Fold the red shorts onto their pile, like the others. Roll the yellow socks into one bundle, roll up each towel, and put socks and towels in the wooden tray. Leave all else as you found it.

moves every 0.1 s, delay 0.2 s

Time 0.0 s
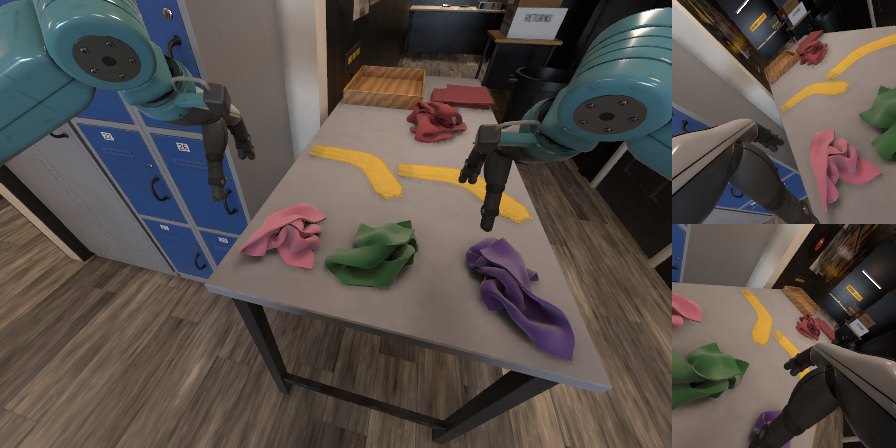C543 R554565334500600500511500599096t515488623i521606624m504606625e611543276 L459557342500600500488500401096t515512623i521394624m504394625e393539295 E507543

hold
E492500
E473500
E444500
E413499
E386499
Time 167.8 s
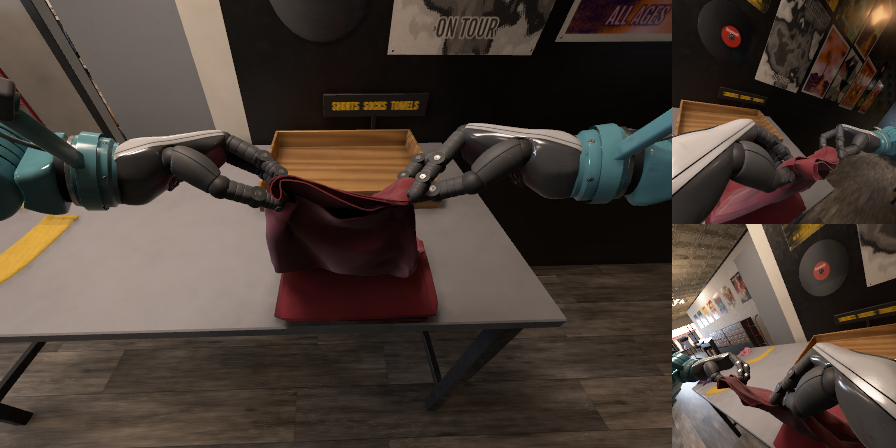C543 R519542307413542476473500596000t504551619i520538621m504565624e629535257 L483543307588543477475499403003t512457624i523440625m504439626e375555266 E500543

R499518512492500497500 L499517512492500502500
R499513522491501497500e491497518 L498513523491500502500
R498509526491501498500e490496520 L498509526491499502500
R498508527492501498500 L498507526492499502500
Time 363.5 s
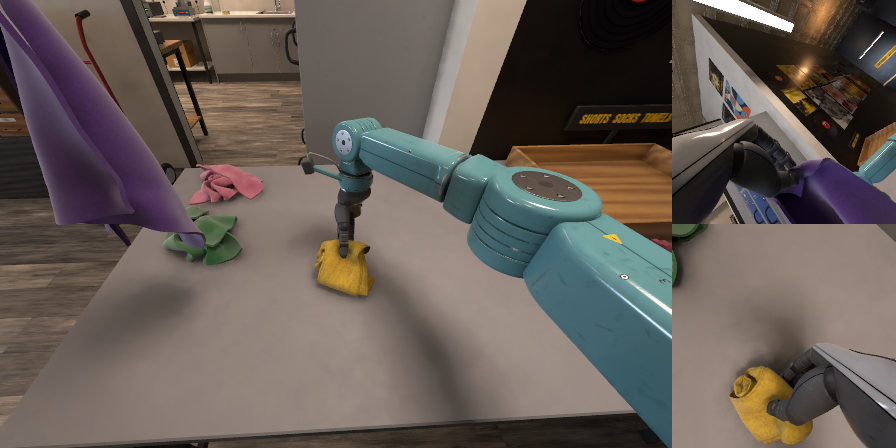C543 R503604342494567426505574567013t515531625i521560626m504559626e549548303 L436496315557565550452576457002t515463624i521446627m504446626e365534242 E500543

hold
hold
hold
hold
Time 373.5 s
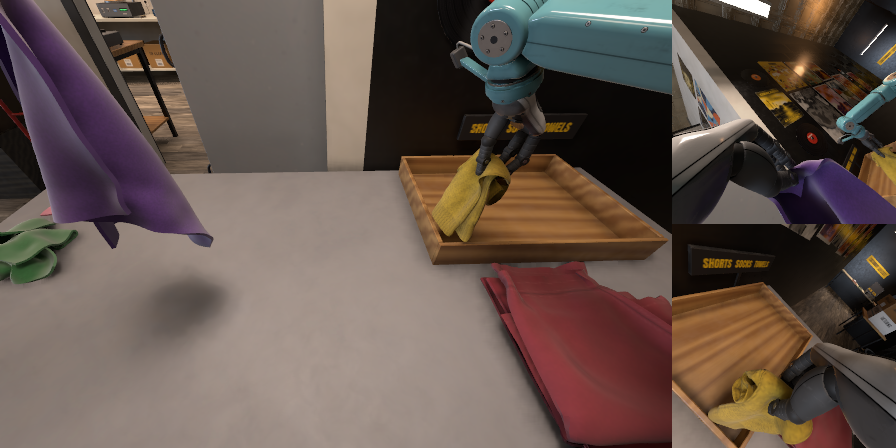C543 R568563356483599498598517511011t513532625i521558626m504558627e591515292 L436496315557565550452576457002t515463624i521446627m504446626e365534241 E500543

Ri500498500
hold
hold
hold
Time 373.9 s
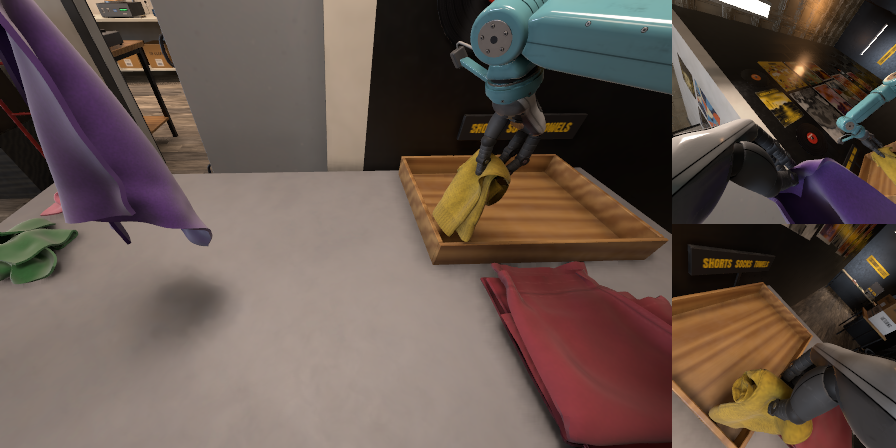C543 R568563356483599498598517511012t514532625i521558626m504558627e591515292 L436496315557565550452576457002t515463624i521446627m504446626e365534241 E500543

hold
hold
hold
hold
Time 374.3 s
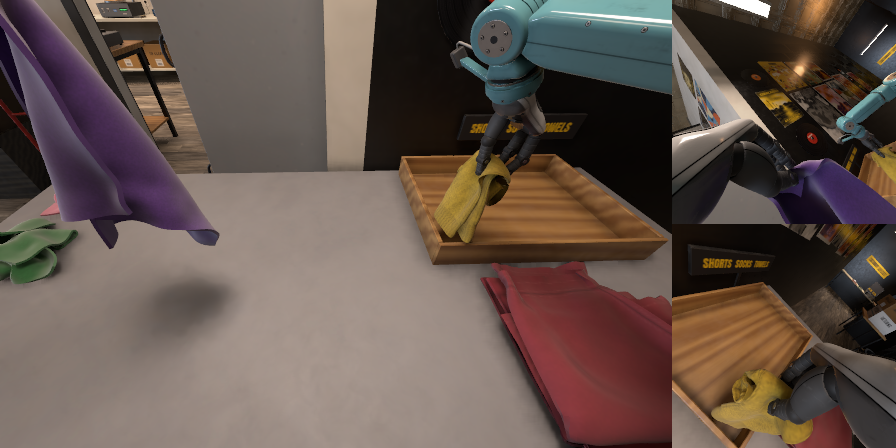C543 R568563356483599498598517511012t514532625i522558626m504558627e591515292 L436496315557565550452576457002t515463624i521446627m504446626e365534241 E500543

hold
hold
hold
hold
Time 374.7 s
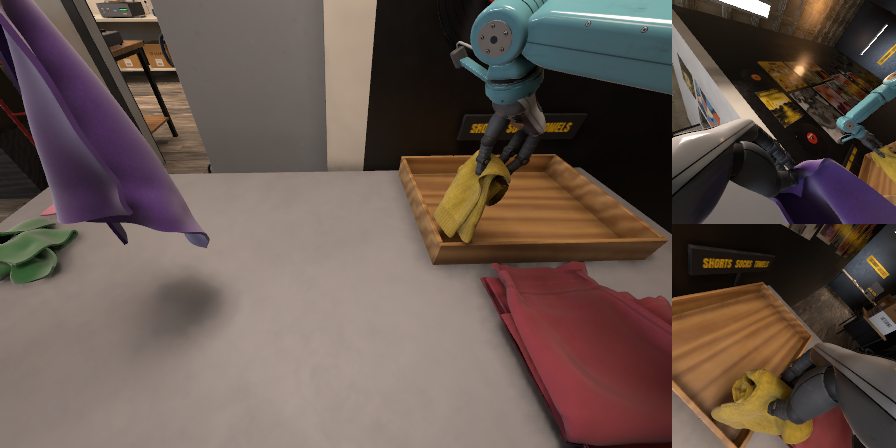C543 R568563356483599498598517511012t514532625i522558626m504558627e591515292 L436496315557565550452576457002t515463624i521446627m504446626e365534241 E500543

hold
hold
hold
R503500502
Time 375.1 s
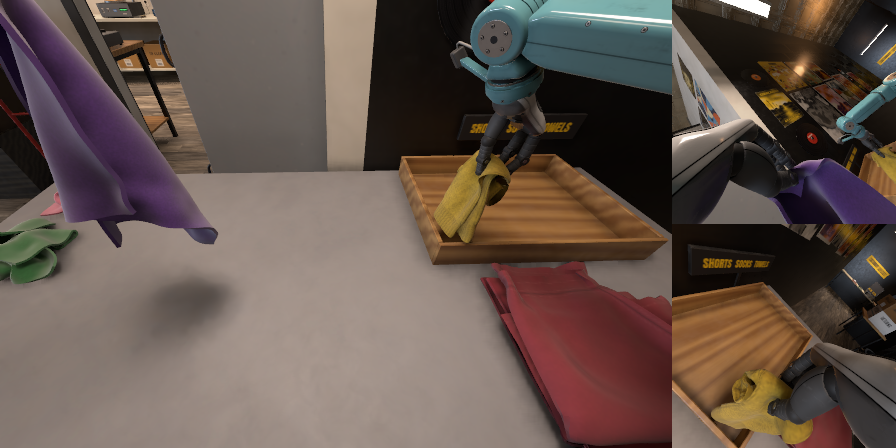C543 R568563356483599498598517511012t514532625i522558626m504558627e591515292 L436496315557565550452576457002t515463624i521446627m504446626e365534241 E500543

R507500505
R511501509500501500500
R513503511
R514504511500502500500
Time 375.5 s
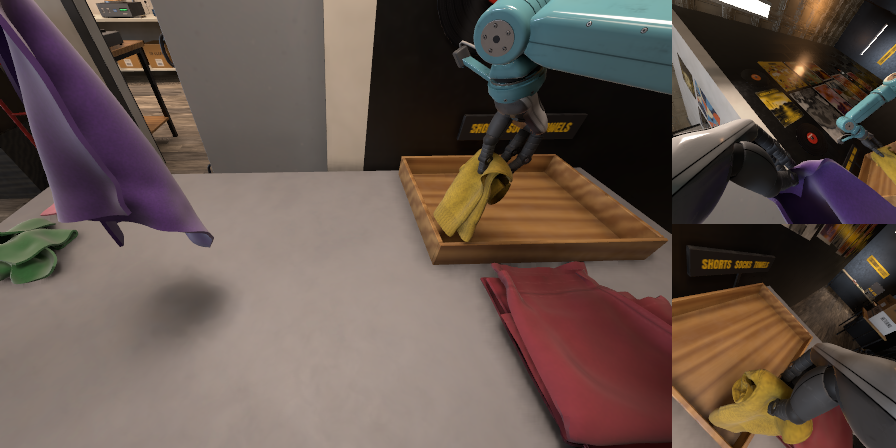C543 R571563358483598498598517510012t514532625i522558626m504558627e590516293 L436496315557565550452576457002t515463624i521446627m504446626e365534241 E500543

R513506511
R509510510501502500500
R505514507501503500500
R502516504500503500500
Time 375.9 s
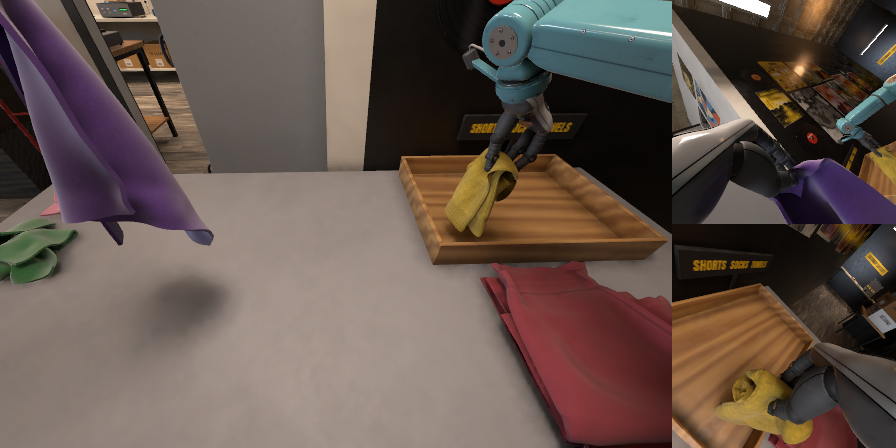C543 R576565362483598498598517508012t514532625i522558626m504558627e589518294 L436496315557565550452576457002t515463624i521446627m504446626e365534241 E500543

R500518502500502500500
R498518501500502500500
R496518500
R491515500
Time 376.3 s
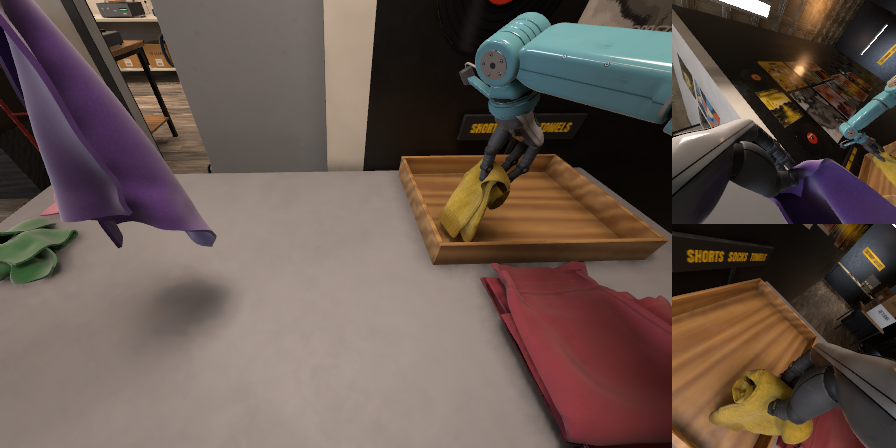C543 R577573364483598499598518504012t514532625i522558626m504558627e589521295 L436496315557565550452576457002t515463624i521446627m504446626e365534241 E500543

R487512500
R484510500
R484510500e490501505
R485512500
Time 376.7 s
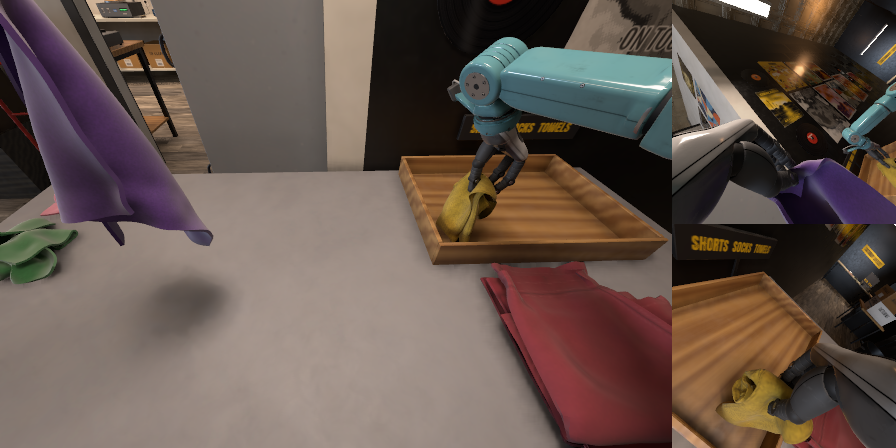C543 R571579364482598499598518504012t514532625i522558626m504558627e587525297 L436496315557565550452576457002t515463624i521446627m504446626e365534241 E500543

R487512500500500502500
R488513500500500504500
R489513500500501505500
R490511500500500505500
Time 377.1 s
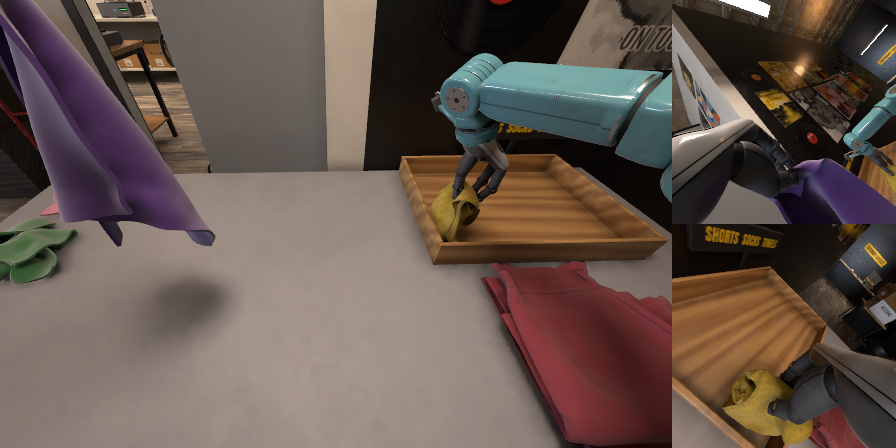C543 R566584364481598499598519504012t514532625i522558626m504558627e584526298 L436496315557565550452576457002t515463624i521446627m504446626e365534241 E500543

R493508500500500504500
hold
R500501500500500501500
hold
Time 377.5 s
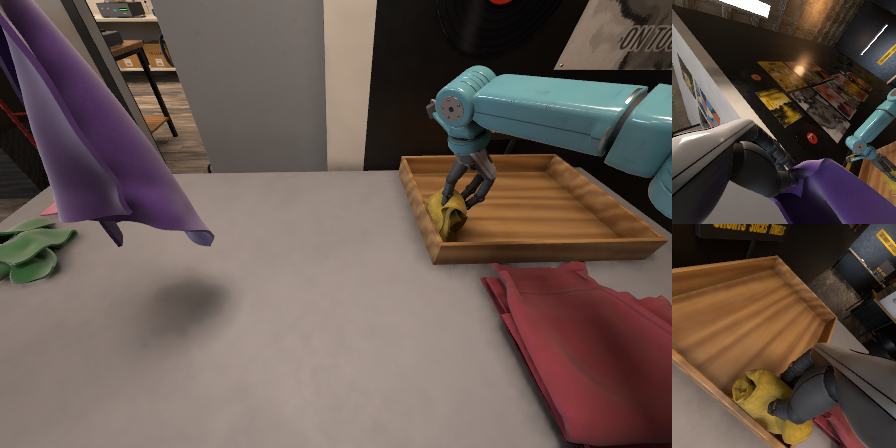C543 R562588363475597499597525503012t514532625i522558626m504558627e584529299 L436496315557565550452576457002t515463624i521446627m504446626e365534241 E500543

hold
hold
R502502500500500503500
R504504500500500507500
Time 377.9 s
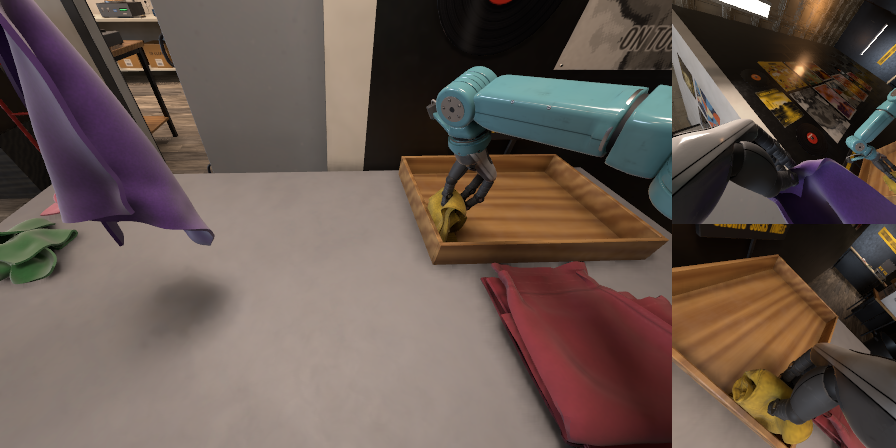C543 R562588364474597499597526504012t514532625i522558626m504558627e584529299 L436496315557565550452576457002t515463624i521446627m504446626e365534241 E500543

R507507500500500511500
R509509499500500514500
R510510500499500515500
R510511500499500515500
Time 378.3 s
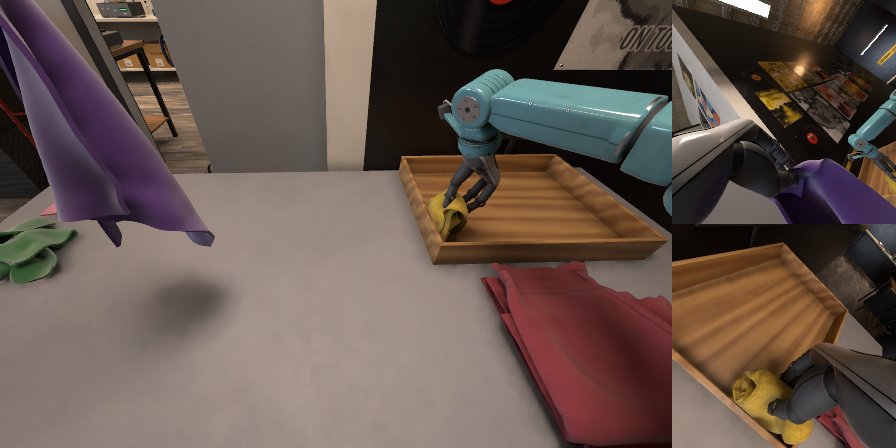C543 R564591363460592499592540504012t514532625i522558626m504558627e591532297 L436496315557565550452576457002t515463624i521446627m504446626e365534241 E500543

R511511500500500515500
R513512500500500514500
R513512500500500513500
R512512500500500512500
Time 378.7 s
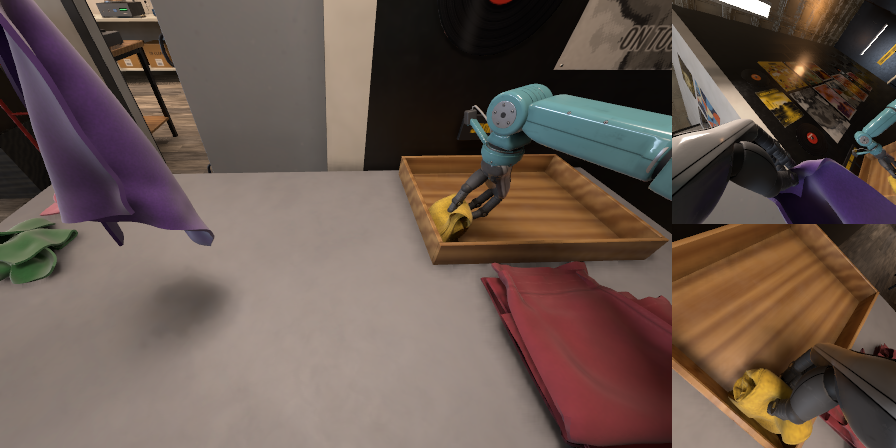C543 R568596363441581498581559503011t514532625i522558626m504558626e598537294 L436496315557565550452576457002t515463624i521446627m504446626e365534241 E500543

R512511500499500510500
R512511500499500509500
R510508500500501507500
R508506500500501505500
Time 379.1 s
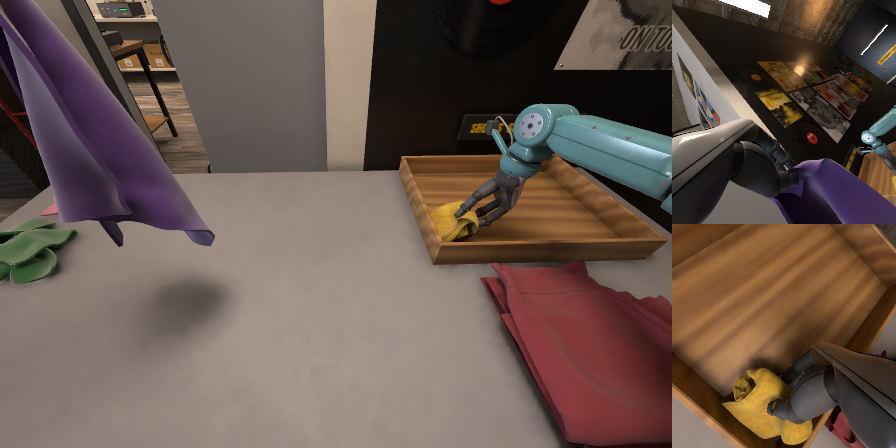C543 R572599364430572497571570503011t515532625i522558626m504558626e601541292 L436496315557565550452576457002t515463624i521446627m504446626e365534241 E500543

R504503500
hold
hold
hold
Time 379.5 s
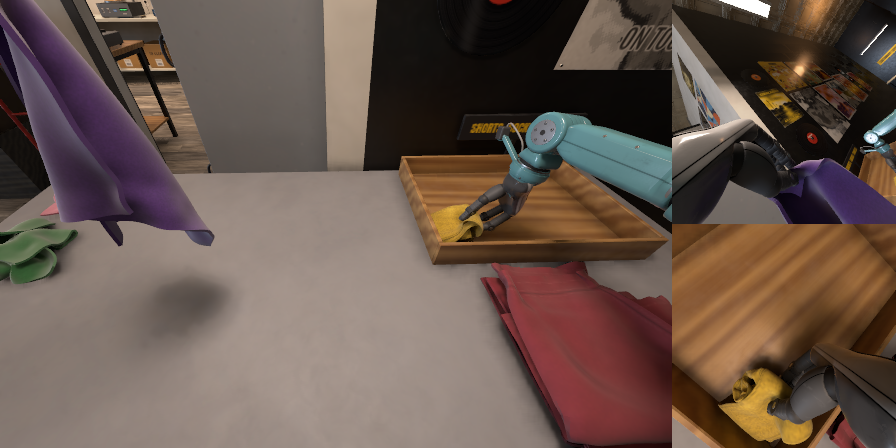C543 R575602363426567498567574502011t515532625i522558626m504558626e602544291 L436496315557565550452576457002t515463624i521446627m504446626e365534241 E500543

hold
R500499500t501503499i500500499m500500499
R501498500t501499499i500505499m500505499
R501498500t500496499i500508499m500508499
R501498500t500496499i499507499m500508499
R501498500i499505500
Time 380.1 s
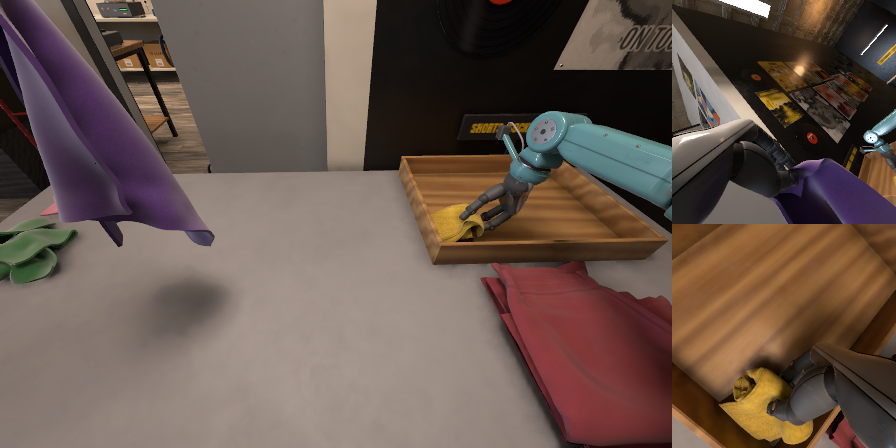C543 R575601363426567498567574502018t515530625i522563626m504562626e602544291 L436496315557565550452576457002t515463624i521446627m504446626e365534241 E500543

R501498500i500502500m500502500
hold
Ri500499500m500499500
hold
